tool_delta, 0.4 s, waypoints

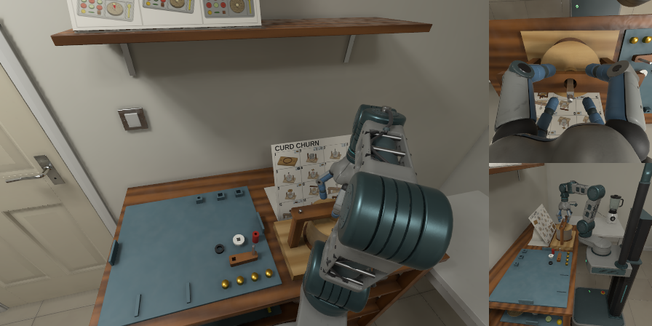R 285 486 435, 0 100 0, -83 0 56, 78, tips 0 -48 158, 49 0 158, 0 49 158, -48 0 157. Base. Head -13 38. Camera 709, 0 62 79, 100 0 0

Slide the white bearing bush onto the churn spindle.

R500500489500500499483t500512500i488500500m500488500r511500500 B500500500 E501500
